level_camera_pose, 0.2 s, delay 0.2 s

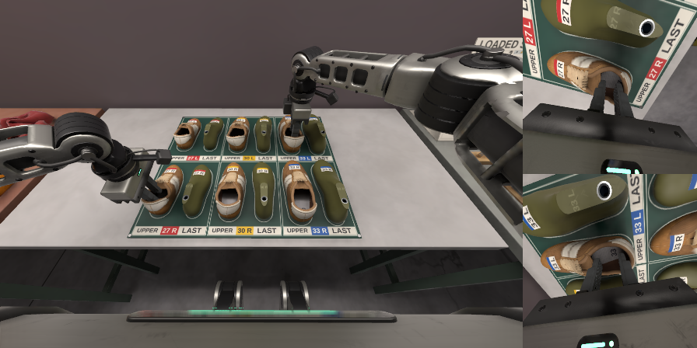R 109 379 469, 0 100 4, -1 4 -100, 30. L -277 390 232, 0 99 10, 3 10 -99, 16. Base. Head 0 53. Camera 447, 0 80 61, 100 0 0
R527595367500600504499504400030 L431598308500599510503510401016 B500500500 E500500

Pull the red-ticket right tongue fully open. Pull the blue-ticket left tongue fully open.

R527594368501598519499519402036 L431597308499597526502526403022
